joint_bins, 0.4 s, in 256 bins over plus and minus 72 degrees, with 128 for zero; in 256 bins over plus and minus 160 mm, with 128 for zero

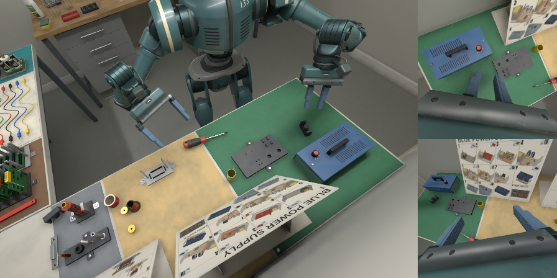R joints 16 45 19 129 -106 93 -5, 432 -294 257, 63 43 -64, 57 -82 1, 110. L joints 64 42 -47 116 -113 101 34, 481 160 223, 38 -18 -91, -43 -91 0, 29. Torso joints 442. Base. Camera 800 -251 747, -52 8 -85, 31 95 -9

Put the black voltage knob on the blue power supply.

done
